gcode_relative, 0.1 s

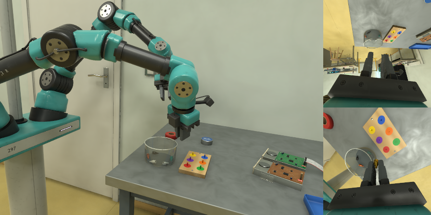R 811 -49 135, -2 35 -94, 85 -48 -20, 10. L 677 162 213, 26 -52 -81, 97 14 21, 22. Camera 953 -705 378, -31 92 -23, 94 33 6

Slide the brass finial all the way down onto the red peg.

T1 G91 G1 X4.2 Y-0.4 Z-9.1 A-4.1 B-1.0 C4.2 S6.9
T2 G91 G1 X0.1 Y0.3 Z0.5
